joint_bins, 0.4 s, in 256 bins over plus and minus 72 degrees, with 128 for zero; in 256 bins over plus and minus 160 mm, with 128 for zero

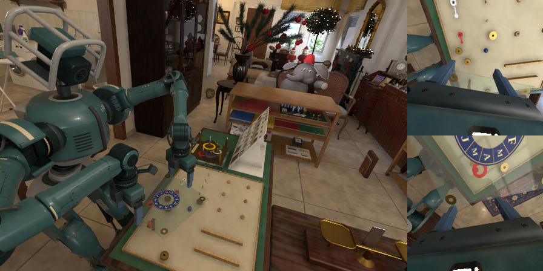R joints 92 49 -85 124 -86 96 9, 362 -173 168, 0 -2 -100, 91 -40 1, 87. L joints 116 14 -117 92 -66 72 135, 456 36 168, 2 4 -100, 92 -40 0, 87. Torso joints 368. Base. Camera 665 -579 714, -19 86 -47, 96 26 9

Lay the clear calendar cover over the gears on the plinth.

128 128 128 128 128 128 128 200 128 128 128 128 128 128 128 199 128 132 178 133
